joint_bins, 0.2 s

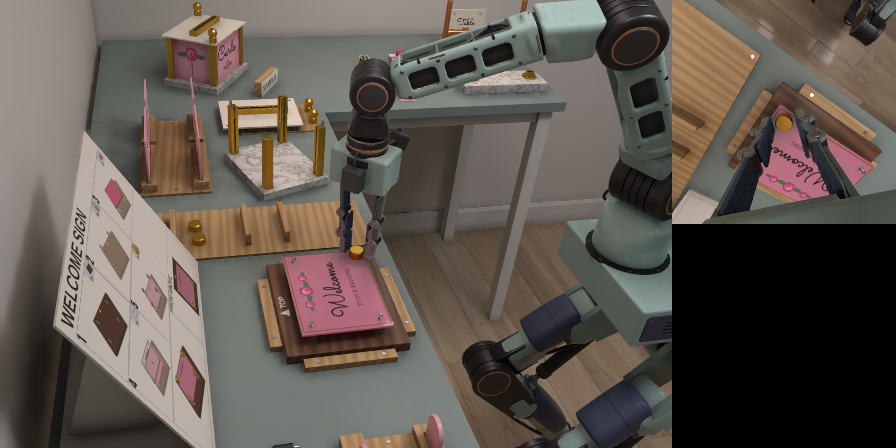R joints -25 29 -36 91 18 66 -65, 543 -17 71, 0 -1 -100, -76 65 0, 32. Torso joints 187. Base. Camera 823 893 761, -21 -80 -57, -97 21 6

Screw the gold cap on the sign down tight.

138 125 143 128 120 126 43 59 128 128 128 128
